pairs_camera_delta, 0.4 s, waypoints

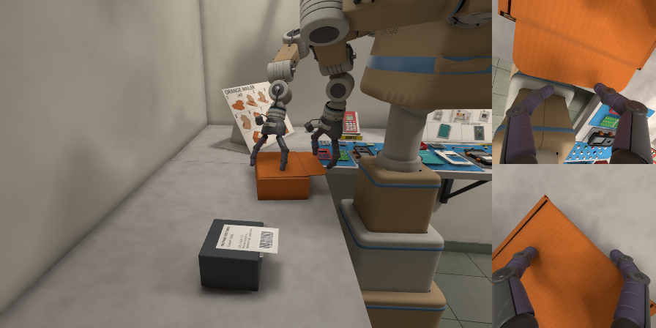R 67 0 888, -19 98 -3, -68 -11 72, 113, tips 0 -65 145, 0 64 147. L 244 -19 880, -4 80 59, -38 -56 73, 60, tips 0 38 146, 0 -38 147. Base. Camera 412, -1 -93 -38

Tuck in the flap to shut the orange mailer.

R: position x=+0 y=+1 z=+0 rotation rx=+0.2 ry=-0.1 rz=+0.1 grip=-1 thumb thumb_x=+0 thumb_y=+1 thumb_z=+0 index index_x=+0 index_y=+0 index_z=+0 | L: position x=+0 y=+4 z=+2 rotation rx=+0.1 ry=+0.0 rz=+0.1 grip=-1 thumb thumb_x=+0 thumb_y=-1 thumb_z=+0 index index_x=+0 index_y=+1 index_z=-1 | base forward=+0 left=+0 turn_left=+0.0
